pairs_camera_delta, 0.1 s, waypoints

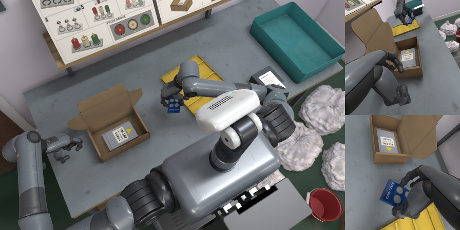R 5 -52 1213, 23 52 82, -95 -5 29, 33, tips 16 11 124, 26 77 125, 6 44 65, -13 42 57. L -390 151 1073, 18 56 81, -59 72 -36, 16, tips 17 -23 107, 26 -69 109, 6 -44 74, -13 -40 67. Base. Camera 1189, 3 -44 -90

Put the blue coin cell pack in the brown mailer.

R: position x=-80 y=+31 z=-32 rotation rx=+2.5 ry=+14.1 rz=+22.3 grip=-15 thumb thumb_x=+2 thumb_y=+11 thumb_z=-1 index index_x=-1 index_y=-10 index_z=-1 middle middle_x=+0 middle_y=+0 middle_z=-1 ring ring_x=+0 ring_y=+1 ring_z=-1 | L: position x=+0 y=+0 z=+1 rotation rx=+0.1 ry=+0.1 rz=-0.1 grip=-1 thumb thumb_x=+0 thumb_y=+0 thumb_z=+0 index index_x=-1 index_y=+1 index_z=-1 middle middle_x=+0 middle_y=+1 middle_z=+0 ring ring_x=+0 ring_y=+0 ring_z=+0 | base forward=+0 left=+0 turn_left=+0.0
